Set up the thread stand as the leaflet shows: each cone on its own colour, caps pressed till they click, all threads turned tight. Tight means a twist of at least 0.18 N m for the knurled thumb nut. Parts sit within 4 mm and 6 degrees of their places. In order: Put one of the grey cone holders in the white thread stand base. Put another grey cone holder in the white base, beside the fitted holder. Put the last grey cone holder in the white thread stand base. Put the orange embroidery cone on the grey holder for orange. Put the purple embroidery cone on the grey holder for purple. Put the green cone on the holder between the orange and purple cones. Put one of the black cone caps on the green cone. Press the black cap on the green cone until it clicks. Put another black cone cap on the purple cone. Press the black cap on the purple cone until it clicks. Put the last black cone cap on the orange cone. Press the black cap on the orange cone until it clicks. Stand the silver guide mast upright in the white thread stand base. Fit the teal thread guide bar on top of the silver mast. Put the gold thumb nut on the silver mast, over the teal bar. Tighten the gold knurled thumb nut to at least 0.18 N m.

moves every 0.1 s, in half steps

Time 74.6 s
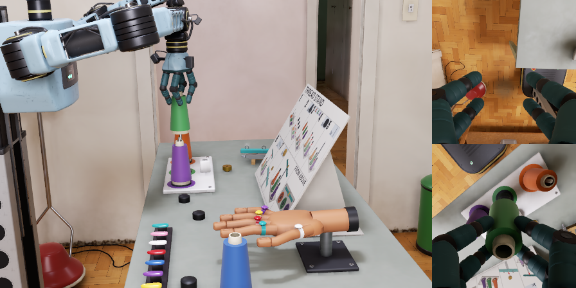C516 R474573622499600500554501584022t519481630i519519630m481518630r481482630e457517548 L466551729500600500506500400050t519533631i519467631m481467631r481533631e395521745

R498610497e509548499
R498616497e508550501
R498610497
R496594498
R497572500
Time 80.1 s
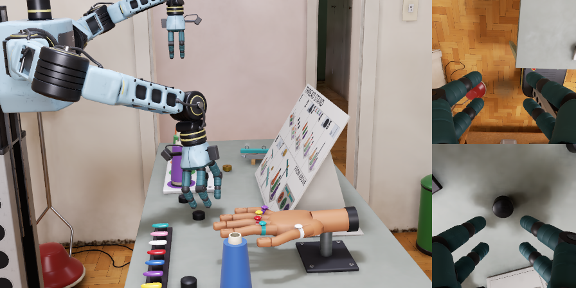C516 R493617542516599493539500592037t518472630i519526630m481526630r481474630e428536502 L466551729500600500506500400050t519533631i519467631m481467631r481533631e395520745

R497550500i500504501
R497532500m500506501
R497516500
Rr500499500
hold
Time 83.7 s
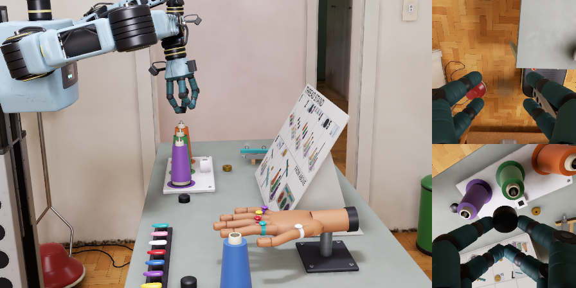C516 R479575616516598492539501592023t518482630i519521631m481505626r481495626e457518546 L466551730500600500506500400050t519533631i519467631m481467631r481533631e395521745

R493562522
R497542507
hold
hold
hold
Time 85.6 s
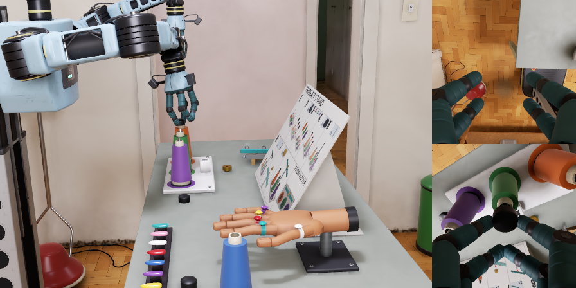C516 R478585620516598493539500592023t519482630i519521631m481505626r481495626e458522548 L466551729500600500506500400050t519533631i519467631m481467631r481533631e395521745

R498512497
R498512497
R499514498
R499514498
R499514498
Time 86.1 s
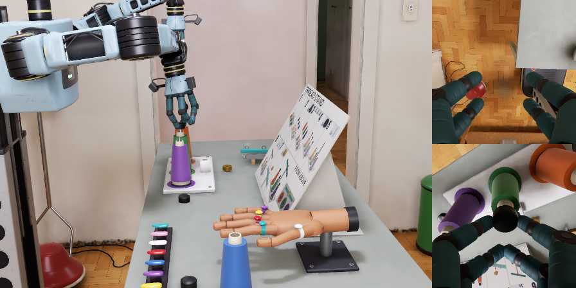C516 R478588620517598493539500592023t519482630i519521631m481505626r481495626e459523549 L466551729500600500506500400050t519533631i519467631m481467631r481533631e395521745

R498514497
R498512497
R498512497
R499510498
R499498498
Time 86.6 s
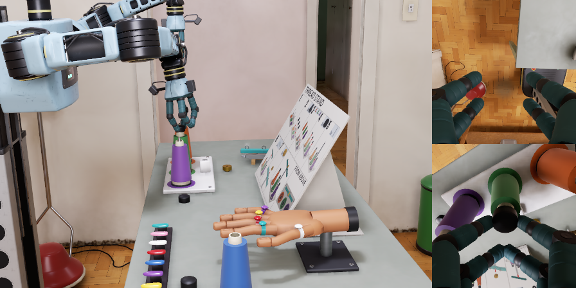C516 R478590620517598493539500592023t519482630i519521631m481505626r481495626e459524549 L466551729500600500506500400050t519533631i519467631m481467631r481533631e395521745

R499498498
hold
hold
hold
hold
R498498497t499521492i501466482m500484491r500516491
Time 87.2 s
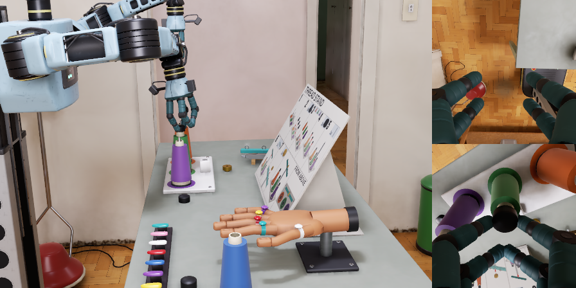C516 R478589620516598493539500592023t519482631i519521631m481505626r481495626e459524549 L466551729500600500506500400050t519533631i519467631m481467631r481533631e395521745

Rt500510497i500483494m500493496r500507496
R498496497t500499500i500501500m500501500r500499500
R499494498t501498500i500503500m500503500r500497500
R497488500t500496500i500504500m500504501r500496501
R497482500t500494500i500506500m500511503r500489503
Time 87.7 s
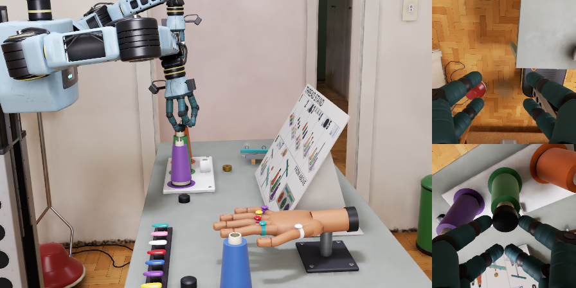C516 R478588620517598493539500592030t519478631i519525631m481509626r481491626e459524549 L466551729500600500506500400050t519533631i519467631m481467631r481533631e395521745

R496478501t500494500m500513504r500487504
R496476501t500497500i500500499m500513504r500487504
Ri500498500m500509502r500491502
R497488500m500506501r500494501
Rm500504501r500496501
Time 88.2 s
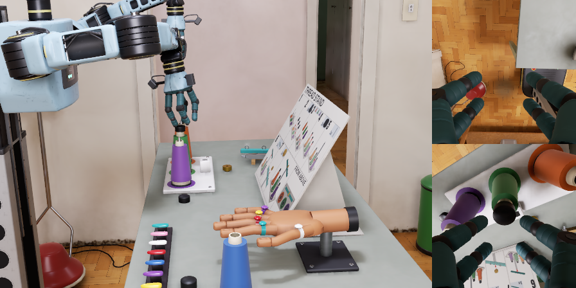C516 R478585620517598493539500592036t519474631i519526631m481523630r481477630e458522549 L466551729500600500506500400050t519533631i519467631m481467631r481533631e395521745

hold
hold
hold
R499500498t499512500i500488500m500488500r500512500
hold
Rt500512500i500487500m500488500r500512500
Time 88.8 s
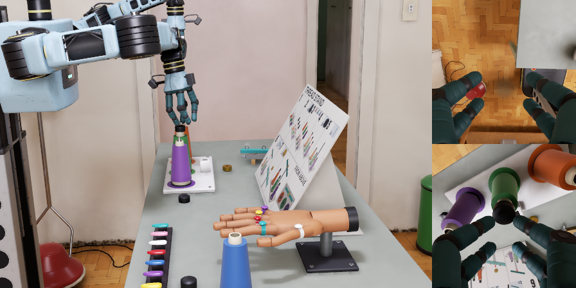C516 R478585620517598493539500592016t518484631i519517631m481516631r481484631e458522549 L466551729500600500506500400050t519533631i519467631m481467631r481533631e395521745

Rt500504499i500493498m500494498r500506498
Rt500511496i500483493m500484493r500517493
Rt500504499i500494498m500494498r500506498
Rt500510496i500485494m500485494r500515494
Rt500496502i500506503m500506503r500495503
R499502498t500497502i500506503m500505503
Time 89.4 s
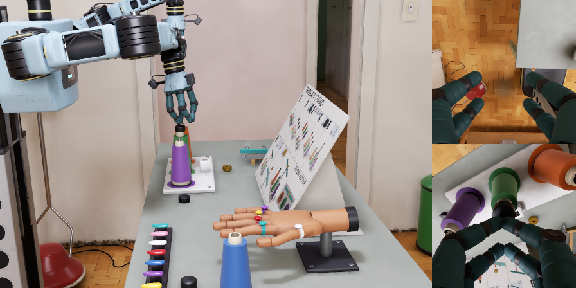C516 R478585620517598493539500592000t518492629i519505628m481506628r481494629e458522549 L466551729500600500506500400050t519533631i519467631m481467631r481533631e395521745

R499510498
R499518498m500502501
R499522498
R499524498
hold
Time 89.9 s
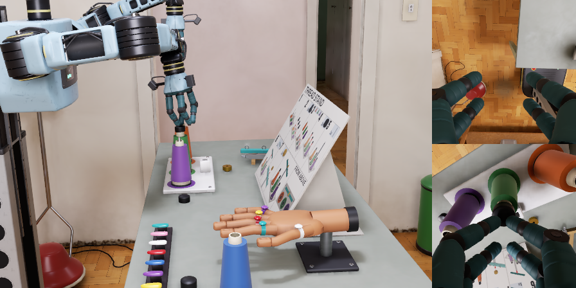C516 R478586620517598493539500592005t518489631i519510630m481511631r481489631e459523549 L465551729500600500506500400050t519533631i519467631m481467631r481533631e395520745

Ri500502501
hold
hold
Ri500502502
R500520497499500498500
R500514497t500486501i500517502m500513500r500487500
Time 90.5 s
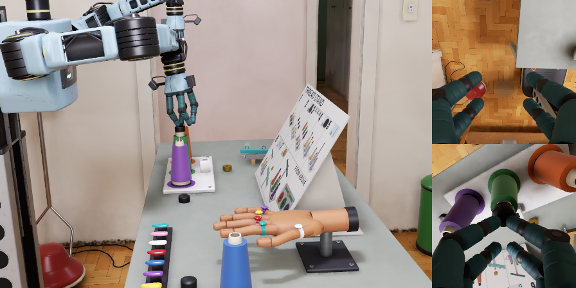C516 R478586620516599493539500592005t518489631i519510630m481511631r481489631e459524549 L466551729500600500506500400050t519533631i519467631m481467631r481533631e395520745

R499500496t500477500i500526501m500519500r500481500
R501484477t501474500i500530501
R502460447499496498500t500490500i500519500m500510500
R504454412t500501500i500502500e475474420
R506464379500494500500i500495500
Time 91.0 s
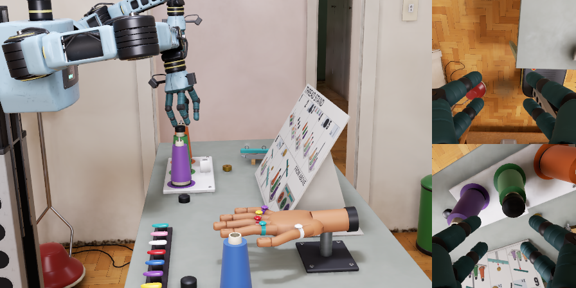C516 R479583615516598493538500593053t519467631i519537631m481529631r481471631e457522543 L466551730500600500506500400050t519533631i519467631m481467631r481533631e395521745

R509476359500492500500i500493500
R512484350498492501500
R511488345498492501500
R511488345498492501500
R510490344498492501500e409510391
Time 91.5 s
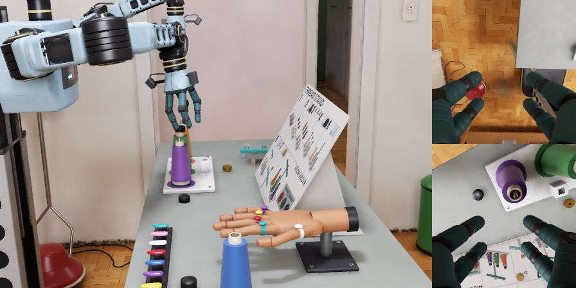C516 R481580587517598494533500594044t519470631i519530631m481529631r481470631e445522519 L466551729500600500506500400050t519533631i519467631m481467631r481533631e395521745

R510490344498492501500
R510490344498492501500
R510488344498494501500
R510490344498494501500
R512490343498494501500
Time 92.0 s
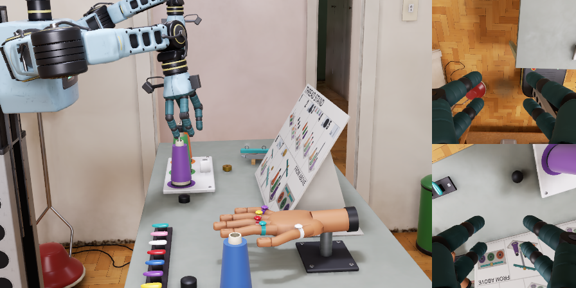C516 R483578561517598495528500596044t519470631i519530631m481529631r481470631e426526501 L466551729500600500506500400050t519533631i519467631m481467631r481533631e395521745

R512490343498492501500
R512490343498492501500
R509488342500492500500
R509490342500492500500
R509488342500492500500
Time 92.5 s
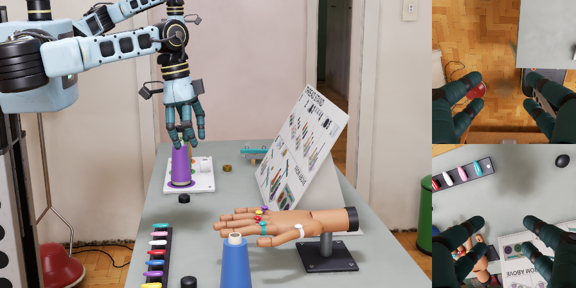C516 R486576531517599496523500597044t519470631i519530631m481529631r481470631e410530494 L466551729500600500506500400050t519533631i519467631m481467631r481533631e395521745

R512488343498492501500
R512488343497492500500
R513488344497492500500
R510490344497494500500
R511490345497492500500
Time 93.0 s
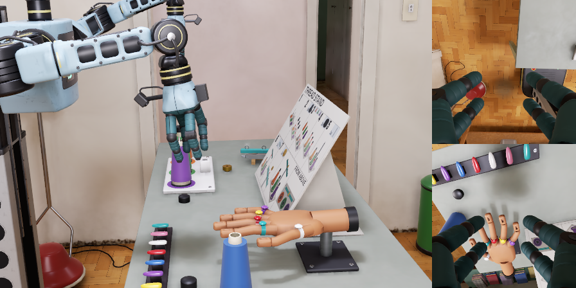C516 R489573499517599497517500598044t519470631i519530631m481529631r481470631e405531493 L466551729500600500506500400050t519533631i519467631m481467631r481533631e395521745

R510496347499492498500
R511510348500492500500
R510540364500492500500e534494510
R508578389497490500500e534500510
R505610423497490500500e526508509
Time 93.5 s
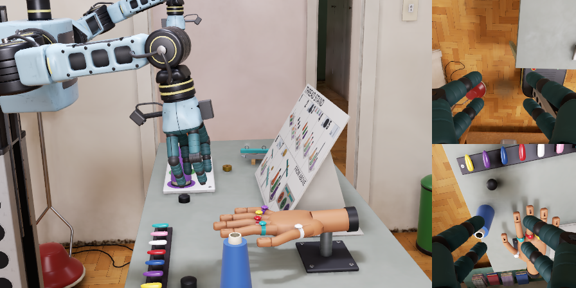C516 R491576473517599499512499599044t519470631i519530631m481529631r481470631e409530494 L466551729500600500506500400050t519533631i519467631m481467631r481533631e395520745

R501634456496490498500e518516505
R498640477497492500500e517520503
R498640490497494500500e520520508
R498622497499494498500
R497594500
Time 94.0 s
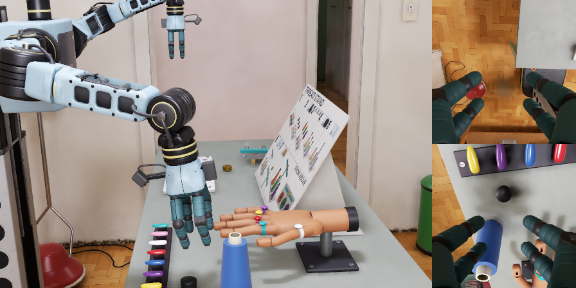C516 R492603466517599499506500600044t519470631i519530631m481529631r481470631e414534495 L466551729500600500506500400050t519533631i519467631m481467631r481533631e395520745

R497562500
hold
R497514500
hold
hold
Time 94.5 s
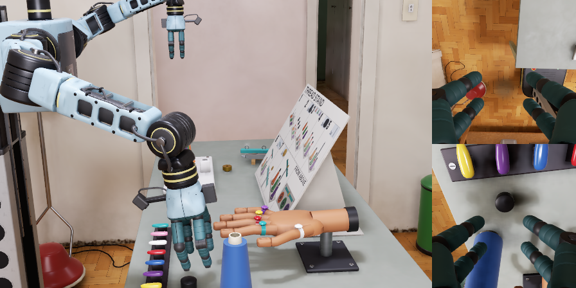C516 R492611465517599499505500600044t519470631i519530631m481529631r481470631e415535496 L466551729500600500506500400050t519533631i519467631m481467631r481533631e395520745

hold
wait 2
R498498504
R499498506
hold
hold
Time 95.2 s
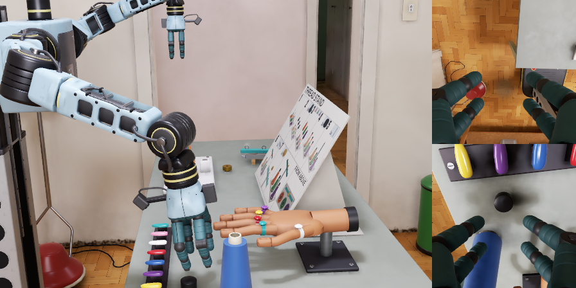C516 R492611466517598499505500600044t519470631i519530631m481529631r481470631e415535496 L466551729500600500506500400050t519533631i519467631m481467631r481533631e395520745

hold
R497510502
R497524502
R497544502
R496560501
R497558500
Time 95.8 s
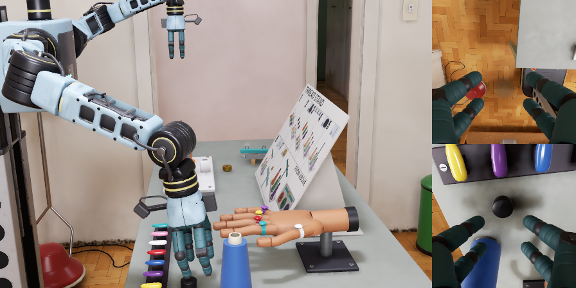C516 R492617466517599499505500600044t519470631i519530631m481529631r481470631e417537497 L466551729500600500506500400050t519533631i519467631m481467631r481533631e395520745

R496548501
R498530501
hold
hold
hold
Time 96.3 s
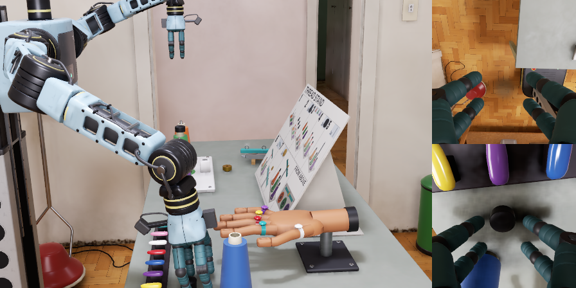C516 R492623466517599499505500600044t519470631i519530631m481529631r481470631e419539498 L466551729500600500506500400050t519533631i519467631m481467631r481533631e395520745

hold
Rt500506500i500494500m500494500r500506500
Rt500512500i500488500m500488500r500512500
Rt500512500i500488500m500487500r500512500
Rt500512500i500488500m500488500r500512500
Rt500505498i500490497m500491497r500508497
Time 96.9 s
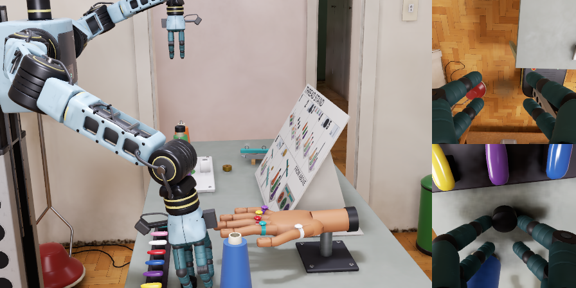C516 R492623466517598499505500600026t519480632i519522632m481517631r481482631e419539498 L466551729500600500506500400050t519533631i519467631m481467631r481533631e395520745

Rt500513494i500477490m500482491r500518491
Rt500521489i500465481m500473484r500527484
Rt500522489i500466481
R497496500t500524489i500464480m500481488r500519489
R496486501m500481489
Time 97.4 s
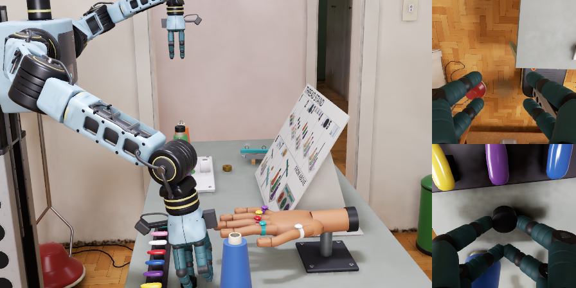C516 R492623466517599499505500600023t519481630i519520631m481505626r481494626e419539498 L466551729500600500506500400050t519533631i519467631m481467631r481533631e395520745

R498468501t500523490
R498438501
R498406501
R497378500
R497360502
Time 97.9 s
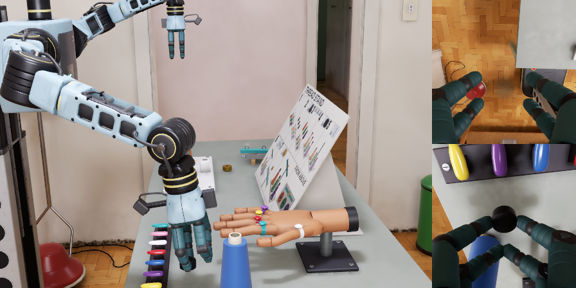C516 R492614466517598499505500600023t519481630i519520631m481505626r481494626e414536496 L466551729500600500506500400050t519533631i519467631m481467631r481533631e395520745

R496354512
R494356526
R491374557
R489398588
R488432618
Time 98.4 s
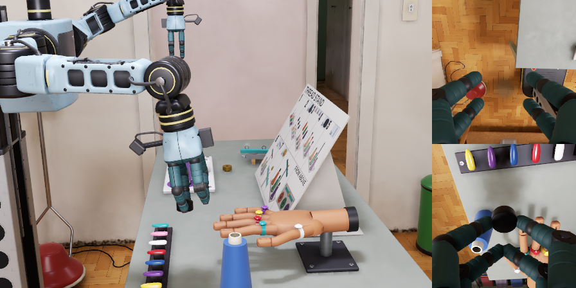C516 R491588471518598499505500600023t519481630i519520631m481505626r481494626e407532494 L466551729500600500506500400050t519533631i519467631m481467631r481533631e395520745

R486464637
R484486648
R484498651
R483502654501500502500
R481504655
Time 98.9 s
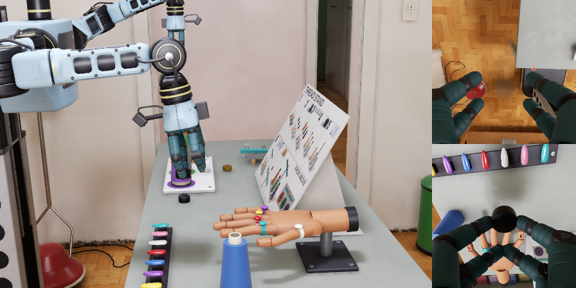C516 R489582500518598498505501600023t519481630i519520631m481505626r481494626e403532493 L466551729500600500506500400050t519533631i519467631m481467631r481533631e395520745

R481506655
R483506656
R484506655e544490511 Le503500498
R484506655e555484515
R483506654
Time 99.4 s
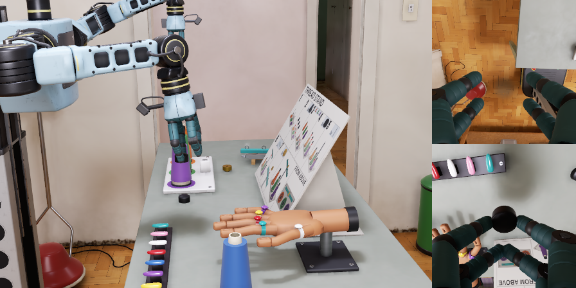C516 R486583526517599498506501600023t519481630i519520631m481505626r481494626e409531494 L466551729500600500506500400050t519533631i519467631m481467631r481533631e395521745

R483506654
R481506655
R481506655
R481506655502500499500
R481506655e600476566
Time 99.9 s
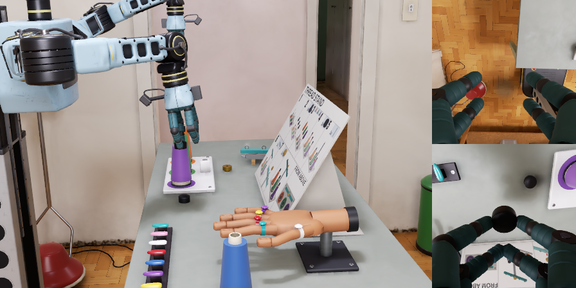C516 R483583558517599498506501600023t519481630i519520631m481505626r481494626e425528501 L466551729500600500506500400050t519533631i519467631m481467631r481533631e395521745

R481506655e602480575
R482506652e600480586
R483506646e595482597
R483506636e583490594
R486504610e563494580
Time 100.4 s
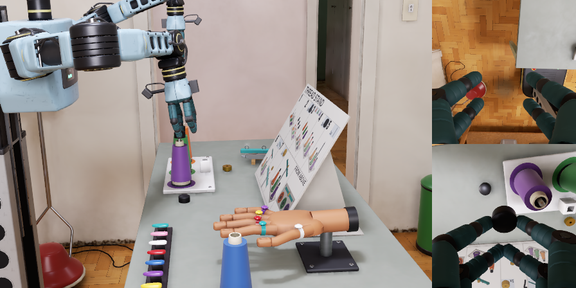C516 R481584584517598498506501600023t519481630i519520631m481505626r481494626e444524517 L466551729500600500506500400050t519533631i519467631m481467631r481533631e395521745

R489502578e544496562
R492502545
R493500522t500522491i500463479
hold
hold
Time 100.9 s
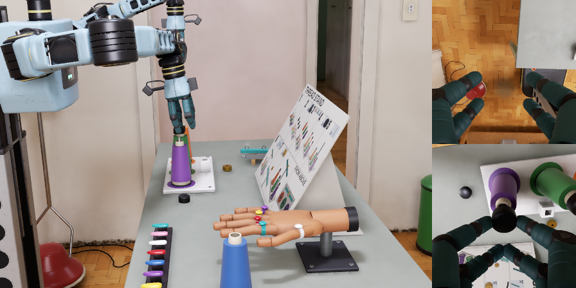C516 R480585597517599499506500600023t519481630i519520631m481505626r481494626e449523525 L466551729500600500506500400050t519533631i519467631m481467631r481533631e395521745

hold
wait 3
R498500497
R498502494
hold
hold
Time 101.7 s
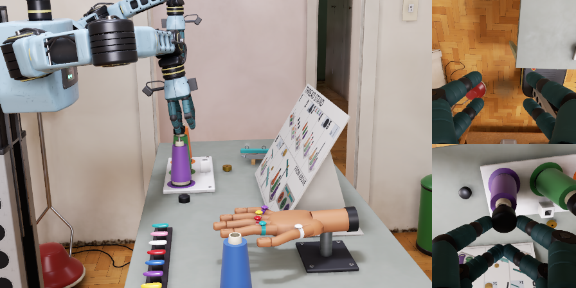C516 R480585597517599499506500600023t519481630i519520631m481505626r481494626e449523524 L466551729500600500506500400050t519533631i519467631m481467631r481533631e395521745

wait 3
R499500498
R499504498501500502500
R499508498
R499512498
R499514498
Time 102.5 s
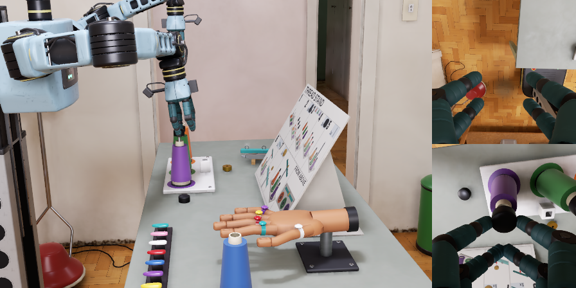C516 R480587597516599499506500600023t519481630i519520631m481505626r481494626e449524524 L466551729500600500506500400050t519533631i519467631m481467631r481533631e395521745

R499514498
R498514497
R496516498
R496516498
R497516500
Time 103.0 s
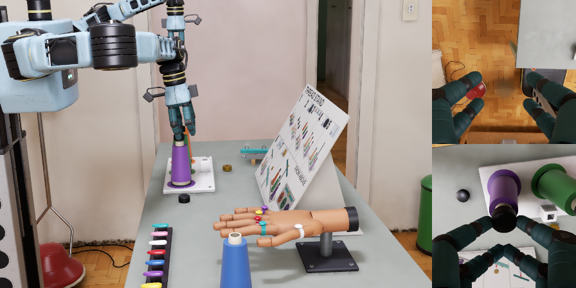C516 R480590597516599499506500600023t519481630i519520631m481505626r481494626e449525524 L466551729500600500506500400050t519533631i519467631m481467631r481533631e395521745

hold
R499498498
hold
hold
hold
hold
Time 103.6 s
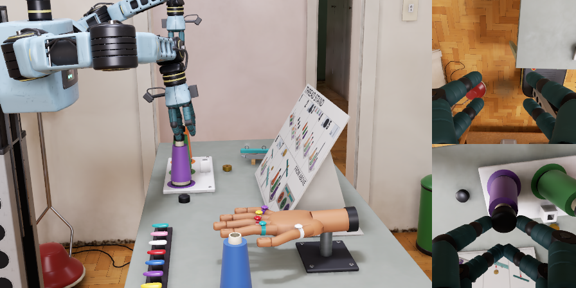C516 R480589597516599499506500600023t519481630i519520631m481505626r481494626e449525524 L466551729500600500506500400050t519533631i519467631m481467631r481533631e395521745

hold
Rt500519493i500468483m500484490r500516491
R499498498t500508498i500485495m500493497r500507497
Rt500499500i500501500m500501500r500499500
R499494498t500498500i500503500m500503500r500497500
R496488498t500496500i500505500m500504500r500496500
